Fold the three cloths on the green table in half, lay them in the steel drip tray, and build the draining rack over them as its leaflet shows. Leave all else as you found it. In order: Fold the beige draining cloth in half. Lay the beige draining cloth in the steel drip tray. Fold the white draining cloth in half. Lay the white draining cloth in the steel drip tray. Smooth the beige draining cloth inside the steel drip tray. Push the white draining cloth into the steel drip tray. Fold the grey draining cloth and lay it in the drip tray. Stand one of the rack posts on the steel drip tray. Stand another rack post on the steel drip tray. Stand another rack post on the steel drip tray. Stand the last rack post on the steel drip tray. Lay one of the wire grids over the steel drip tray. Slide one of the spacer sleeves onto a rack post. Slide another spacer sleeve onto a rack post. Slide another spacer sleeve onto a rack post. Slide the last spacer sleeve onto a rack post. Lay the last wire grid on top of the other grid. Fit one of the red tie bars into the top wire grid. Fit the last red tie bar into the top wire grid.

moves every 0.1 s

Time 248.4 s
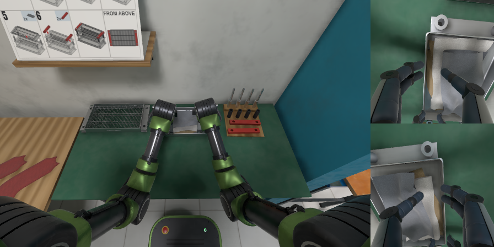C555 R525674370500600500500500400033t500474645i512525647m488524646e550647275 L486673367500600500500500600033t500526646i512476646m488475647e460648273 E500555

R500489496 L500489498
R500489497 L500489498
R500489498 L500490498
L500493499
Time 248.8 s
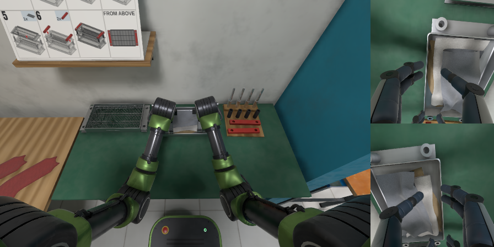C555 R525671369500600500500500400033t500474645i512525647m488524646e550647276 L486670367500600500500500600033t500526646i512476646m488475647e460648274 E500555

R500495499
R500498499 L500498499
hold
hold
B500502500
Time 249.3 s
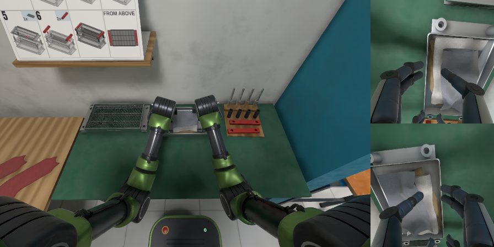C555 R525669369500600500500500400033t500474645i512525647m488524646e550647276 L486669367500600500500500600033t500526646i512476646m488475647e461648274 E500555

B500511500
B500523500
B500536500
B500546500
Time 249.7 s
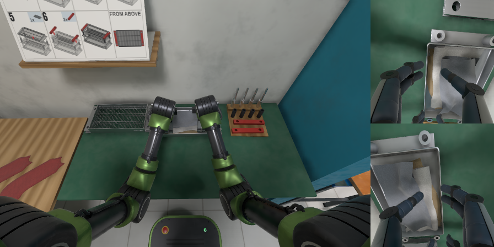C555 R514674370499600500501500400033t500474645i512525647m488524646e538652277 L475674367499600500500500600033t500526646i512476646m488475647e449652275 E500555

B500554500
B500560500
B500563500
B500564499
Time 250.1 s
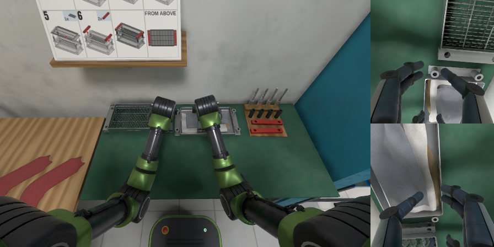C555 R514672371500600500499500400033t500474645i512525647m488524646e538650278 L475672369500600500501500600033t500526646i512476646m488475647e449650277 E500555

B500562499
B500558500
B500552501
B500543500
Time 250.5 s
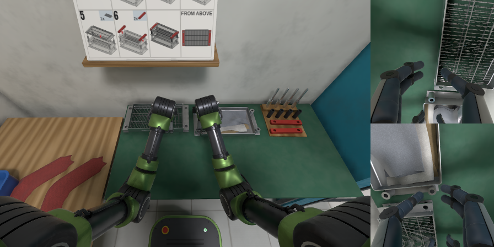C555 R524673369500600500500500400033t500474645i512525647m488524646e546651275 L484673366500600500500500600033t500526646i512476646m488475647e457651274 E500555

B500533500
B500521500
B500509500
hold
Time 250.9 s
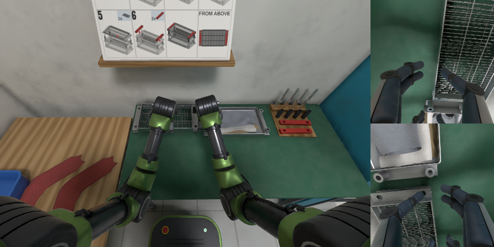C555 R519673370500600500501500400033t500474645i512525647m488524646e546650277 L480673368500600500500500600033t500526646i512476646m488475647e456651275 E500555

hold
hold
hold
hold
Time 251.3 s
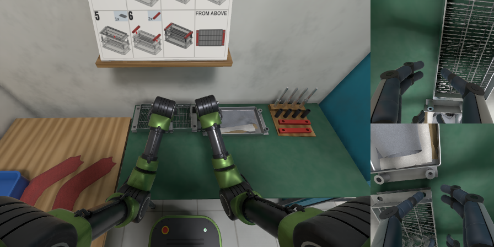C555 R516676373500600500500500400033t500474645i512525647m488524646e540653279 L477675371500600500501500600033t500526646i512476646m488475647e451654278 E500555

hold
hold
hold
hold
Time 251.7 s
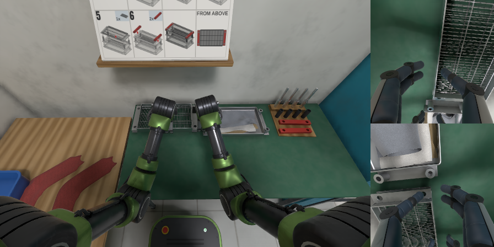C555 R523678368500600500500500400033t500474645i512525647m488524646e548655274 L484678365500600500500500600033t500526646i512476646m488475647e459656272 E500555

R500498499e499503503 L500498499e501503503
Re499507505 Le501507505
Re498512507 Le502512507
Re497515508 Le503515509
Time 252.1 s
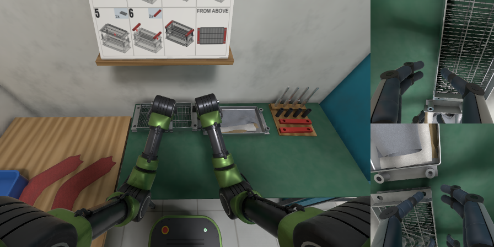C555 R523676368500600500500500400033t500474645i512525647m488524646e548656275 L484676365500600500500500600033t500526646i512476646m488475647e459656273 E500555

Re497517510 Le503517510
Re497518510 Le503518511
R500499499e497517510 L500499499e503517511
Re497515509 Le503515509
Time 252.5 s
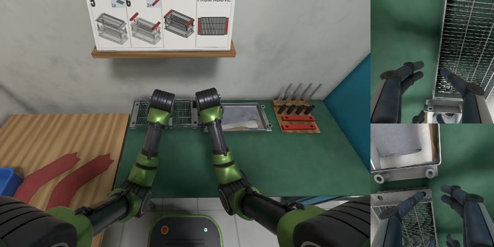C555 R521668367500600500500500400033t500474645i512525647m488524646e545654278 L482668365500600500500500600033t500526646i512476646m488475647e458655276 E500555

R500500499e498511508 L500500499e502512508
R500500499e498507505 Le502507505
hold
hold
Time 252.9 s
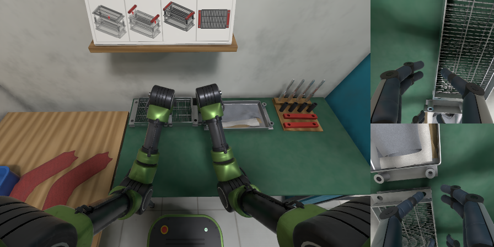C556 R520659368500600500500500400033t500474645i512525647m488524646e544648280 L481659365500600500500500600033t500526646i512476646m488475647e458649278 E500555

hold
R502497499500503504500
R504493499499506509500
R507490499499509513500
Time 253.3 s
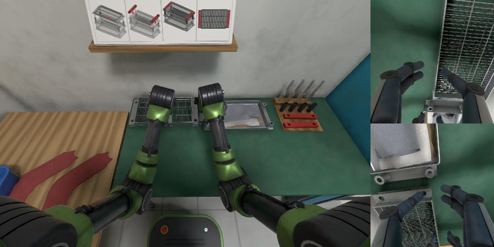C555 R521659368496600500498500400033t500474645i512525647m488524646e545648280 L481659365500600500500500600033t500526646i512476646m488475647e458649278 E500555

R508489499499511515500
R510488500499512517500
R511487500498513519500
R513486500497515521500
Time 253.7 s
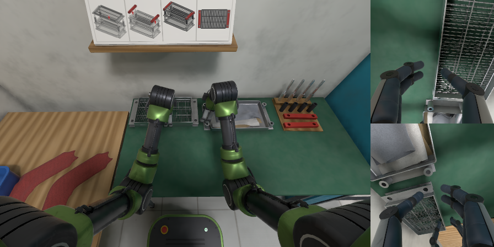C555 R524654368474596500483495402033t500474645i512525647m488524646e548649281 L481659365500600500500500600033t500526646i512476646m488475647e458649278 E500555

R514486500497516523500
R516486500497517524500
R518486500496518525500
R520487500495519526500
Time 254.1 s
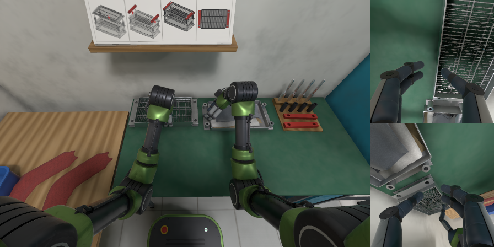C555 R529649369448585504466484407033t500474645i512525647m488524646e554649280 L481659365500600500500500600033t500526646i512476646m488475647e458649278 E500555

R522488501495520527500
R524489502494521528500
R527489502494521529500
R531489503494522530500
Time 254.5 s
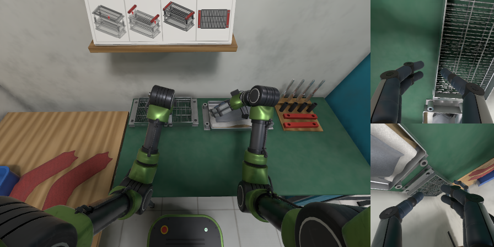C555 R537645370425565515453464419033t500474645i512525647m488524646e560651277 L481659365500600500500500600033t500526646i512476646m488475647e458649278 E500555

R533489503493522531500
R536489504492522532500
R538490504492523533500
R540492505491523533500
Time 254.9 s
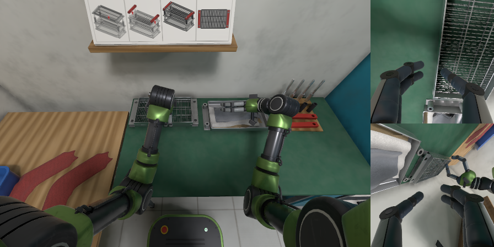C555 R549641372412535532452439437033t500474645i512525647m488525646e565652272 L481659365500600500500500600033t500526646i512476646m488475647e458649278 E500555

R541493505491523533500
R542494506491523534500
R542496506491523535500
R541497507490523535500
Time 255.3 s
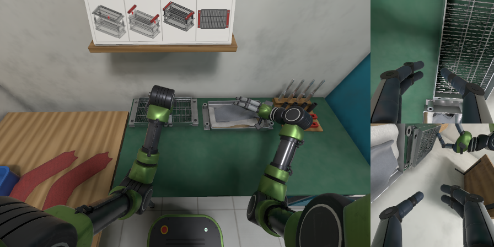C555 R563639375416505553468416456033t500474645i512525647m488525646e568653266 L481659365500600500500500600033t500526646i512476646m488475647e458649278 E500555

R540500507490522536500
R540501508490521536500
R541502508490521536500
R542503508490521536500
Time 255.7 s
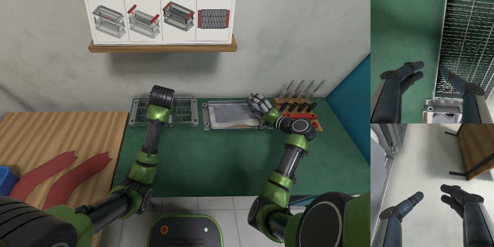C555 R575638378432483571494405471033t500474645i512525647m488525646e568654262 L481659365500600500500500600033t500526646i512476646m488475647e458649278 E500555

R542503508490520536500
R541503509491519536500
R541503509491518536500
R539503508491518535500
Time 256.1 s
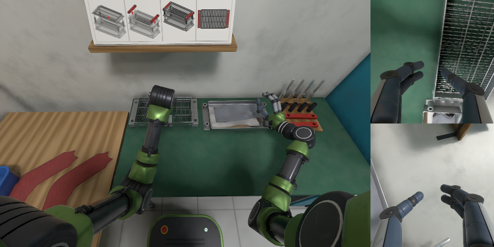C555 R593640382465468588533408480033t500474645i512525647m488525646e569655260 L481659365500600500500500600033t500526646i512476646m488475647e458649278 E500555

R538503508492517535500
R536503508492516535500
R534503508493515534500
R531503508493514533500
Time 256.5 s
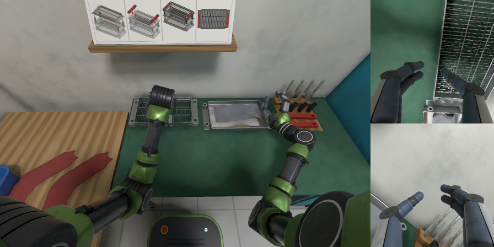C555 R604641385492468594561423479033t500474645i512525647m488525646e569655259 L481659365500600500500500600033t500526646i512476646m488475647e458649278 E500555

R529503508494513533500
R526503508495512532500
R524505509496512531500
R522505509496511529500
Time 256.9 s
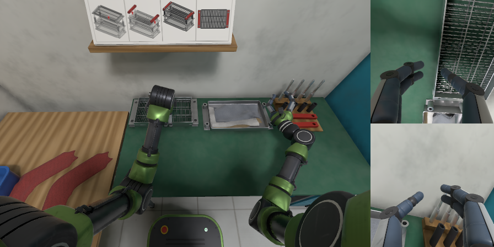C555 R616643389519478596584453472033t500474645i512525647m488525646e569655260 L481659365500600500500500600033t500526646i512476646m488475647e458649278 E500555

R521505510497510527500
R519505509497509526500
R518506509498508525500
R516506508498507523500
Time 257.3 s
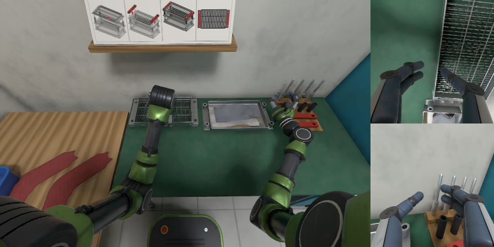C555 R623645392534489593591479464033t500474645i512525647m488525646e570654263 L481659365500600500500500600033t500526646i512476646m488475647e458649278 E500555

R514505508498507521500
R512504507499506518500
R510503505499505515500
R506502503500503510500
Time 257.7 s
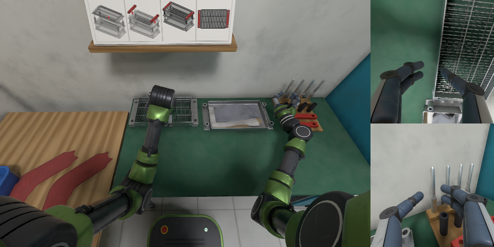C555 R627647395541499591591497459033t500474645i512525647m488525646e572653265 L481659365500600500500500600033t500526646i512476646m488475647e458649278 E500555

hold
R500499500
hold
R499499499500500500500
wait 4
R498498499
hold
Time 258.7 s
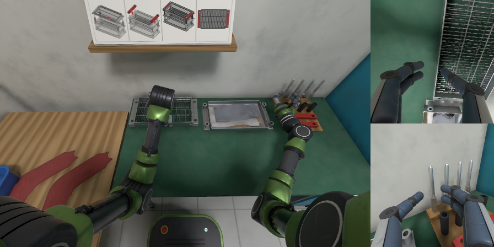C555 R628648395542500591591500458033t500474645i512525647m488525646e572653265 L481659365500600500500500600033t500526646i512476646m488475647e458649278 E500555

R498498499
R498498499
hold
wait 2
R501499503t500501500i500499500
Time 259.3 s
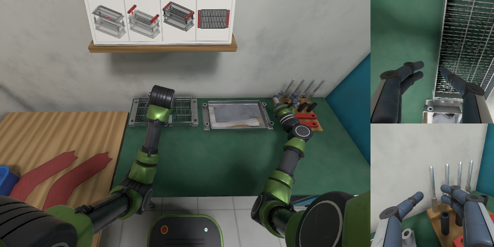C555 R627647395542500591591500458033t500474645i512525647m488525646e572653265 L481659365500600500500500600033t500526646i512476646m488475647e458649278 E500555

R503499507t500507498i500494498m500495499
R505499511t500503500i500496500m500497500
R506500514t500505499i500495499m500496499
R507500516t500512496i500490497m500490497
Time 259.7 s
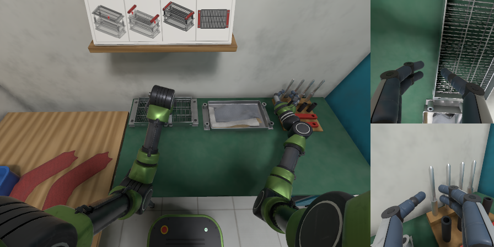C555 R629648399542500591591500458024t500479645i512520646m488521646e574652268 L481659365500600500500500600033t500526646i512476646m488475647e458649278 E500555

R508500518t500501500i500499500m500499500
R508500518t500507498i500494499m500494499
R508499517t500493503i500505502m500504502
R506499514t500495502
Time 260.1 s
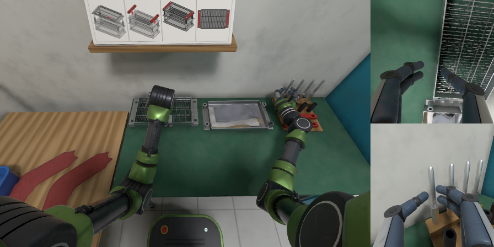C555 R632648406542500591591500458017t500483644i512517646m488517645e577649274 L481659365500600500500500600033t500526646i512476646m488475647e458649278 E500555

R505499511
hold
R501499503
hold
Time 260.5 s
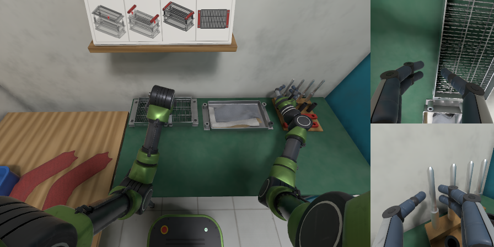C555 R633648408542500591591500458024t500479645i512520646m488520646e579648277 L481659365500600500500500600033t500526646i512476646m488475647e458649278 E500555

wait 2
Rt500504500i500496500m500496500
Ri500495500
Rt500505500m500496500
Rt500505500i500495500m500495500
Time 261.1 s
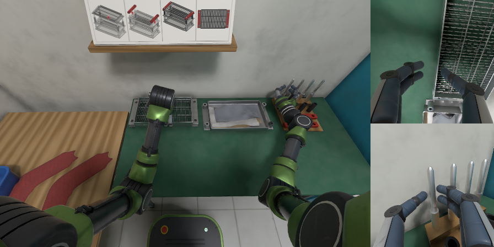C555 R633648408542500591591500458017t500482645i512516646m488517646e579647277 L481659365500600500500500600033t500526646i512476646m488475647e458649278 E500555

Rt500504500i500495500
Rt500505500i500495500m500495500
Rt500505500i500495500m500495500
Rt500499500i500499500m500495500
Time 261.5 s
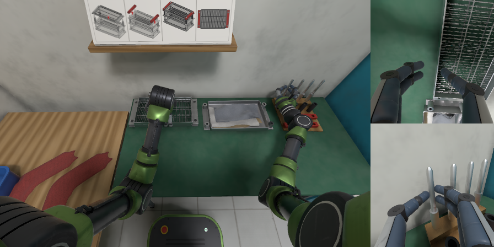C555 R633648408542500591591500458009t500486646i512512647m488513647e579647277 L481659365500600500500500600033t500526646i512476646m488475647e458649278 E500555

Rt500504498i500496498m500497499
Rt500513493i500489495m500491495
R499499500t500522489i500484493m500486493
Rt500523488i500483492m500484492
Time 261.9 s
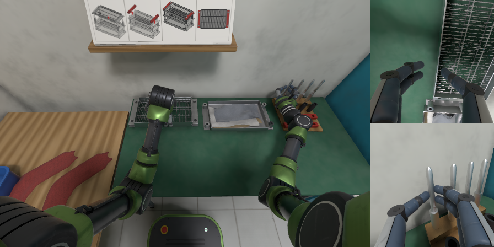C555 R633648408542500591591500458006t500488644i512511646m488511646e579647277 L481659365500600500500500600033t500526646i512476646m488475647e458649278 E500555

Rt500521489
hold
R500499499t500520490
hold
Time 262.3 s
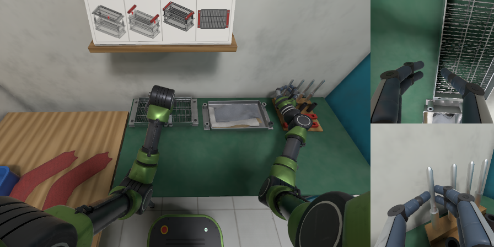C555 R634648409542500591591500458006t500488644i512511646m488511646e579647278 L481659365500600500500500600033t500526646i512476646m488475647e458649278 E500555

hold
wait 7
R499496500
R499493500
R499489499
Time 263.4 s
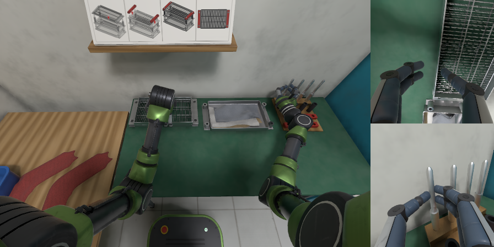C555 R634648409542500591591500458006t500488644i512511646m488511646e579647278 L481659365500600500500500600033t500526646i512476646m488475647e458649278 E500555

R499487499
R499485499
R499484499
R499483499
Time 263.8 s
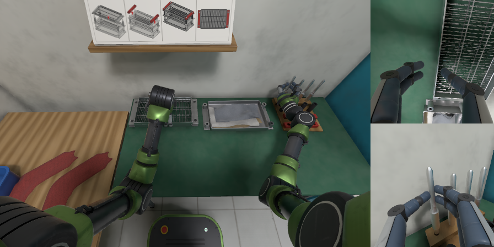C555 R634644409542500591591500458006t500488644i512511646m488511646e579647278 L481659365500600500500500600033t500526646i512476646m488475647e458649278 E500555

R499483499
R499484499
R499485499
R499487499
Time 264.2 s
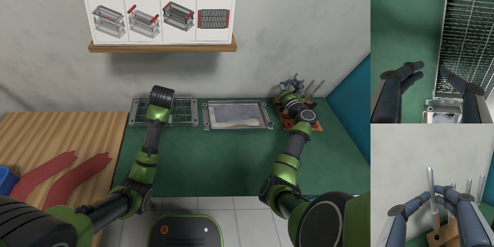C555 R634638409542500591591500458006t500488644i512511646m488511646e579647278 L481659365500600500500500600033t500526646i512476646m488475647e458649278 E500555

R499489499
hold
Rt500519491i500482492m500483492
hold
hold
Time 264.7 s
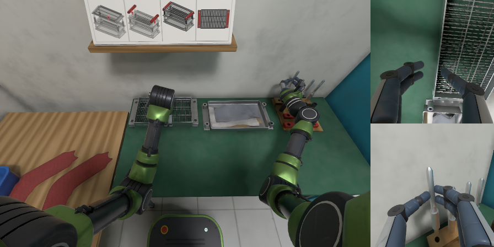C555 R634636409542500591591500458006t500488644i512511646m488511646e579647278 L481659365500600500500500600033t500526646i512476646m488475647e458649278 E500555

R491498497500499500500
R482497494500498500500
R472497492500497500500
R466496491500496500500
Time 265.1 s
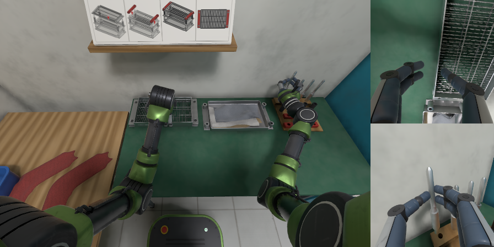C556 R630636408541500591591500459006t500488644i512511646m488511646e577648276 L481659365500600500500500600033t500526646i512476646m488475647e458649278 E500555

R461497489500495500500
R458497488500494500500
R454497487501494500500
R451497487501493500500
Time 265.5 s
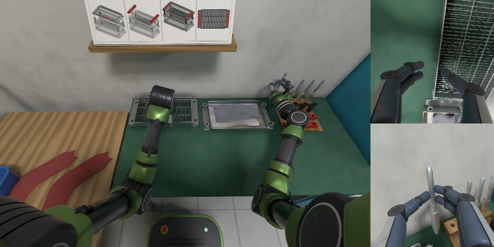C555 R615636404535501594594500465006t500488644i512511646m488511646e572651271 L481659365500600500500500600033t500526646i512476646m488475647e458649278 E500555

R447497487501493500500
R445498487500492499500
R442499488500492499500
R440499490500491500500
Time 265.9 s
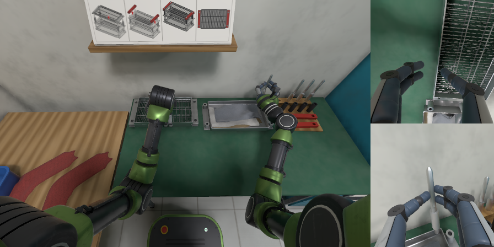C555 R597635400527500596596500473006t500488644i512511646m488511646e566654264 L481659365500600500500500600033t500526646i512476646m488475647e458649278 E500555

R439499493500491500500
R438499496500491500500
R438499498500490500500
R437499499501490500500
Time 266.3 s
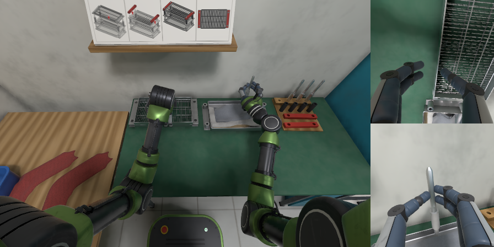C555 R576635399517501599599500483006t500488644i512511646m488511646e561655260 L481659365500600500500500600033t500526646i512476646m488475647e458649278 E500555

R438500500501490500500
R440500500500491500500
R443500501500491500500
R445500500500492500500
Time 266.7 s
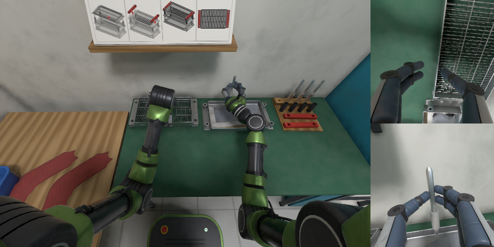C555 R555636399506500600600500494006t500488644i512511646m488511646e559656259 L481659365500600500500500600033t500526646i512476646m488475647e458649278 E500555

R449501500500492500500
R452501499500493500500
R457503499500494500500
R461506499500494500500
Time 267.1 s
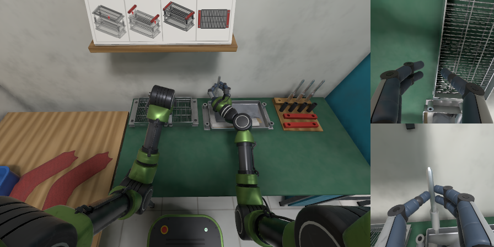C555 R539636399498500600600500502006t500488644i512511646m488511646e557656259 L481659365500600500500500600033t500526646i512476646m488475647e458649278 E500555

R467507499
R472506498500496500500
R482504498
hold
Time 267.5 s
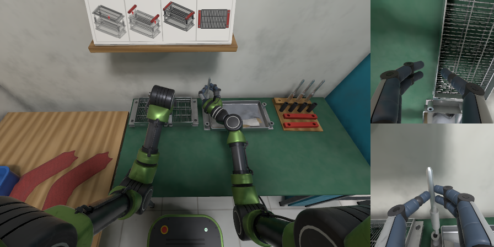C555 R529639399494500600600500506006t500488644i512511646m488511646e555656259 L481659365500600500500500600033t500526646i512476646m488475647e458649278 E500555

R497500499
hold
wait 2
R500500499t500518492i500482491m500482491
R500502499
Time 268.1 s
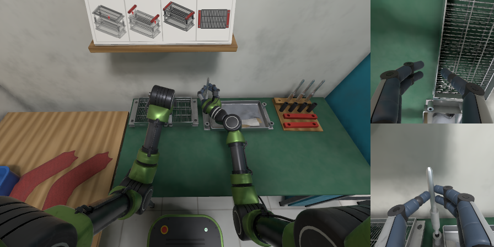C555 R528639399493500600600500507006t500488644i512511646m488511646e555656260 L481659365500600500500500600033t500526646i512476646m488475647e458649278 E500555

R500504500
R499504500
R499504499
R499504499
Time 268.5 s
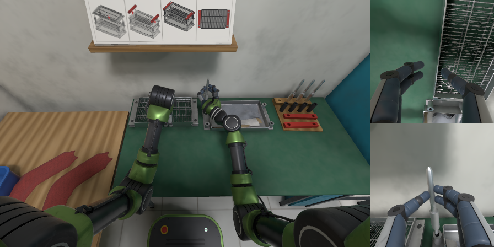C555 R528641399493500600600500507006t500488644i512510646m488511646e555656260 L481659365500600500500500600033t500526646i512476646m488475647e458649278 E500555

hold
R500502499
R500501499
R500501499
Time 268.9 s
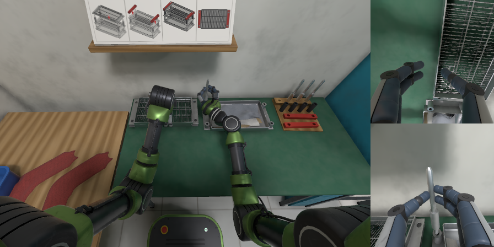C555 R528642399493501600600500507006t500488644i512510646m488511646e555656259 L481659365500600500500500600033t500526646i512476646m488475647e458649278 E500555

R500501499
R499501499
R499501499
R499501499
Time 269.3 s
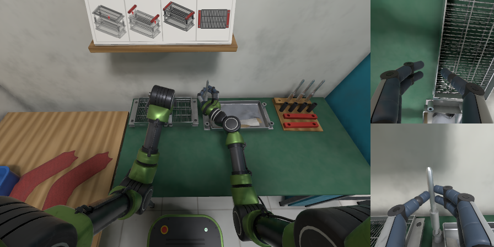C555 R528643399493500600600500507006t500488644i512510646m488511646e555656259 L481659365500600500500500600033t500526646i512476646m488475647e458649278 E500555

R500501499
R500502499
R500503499
R500504499
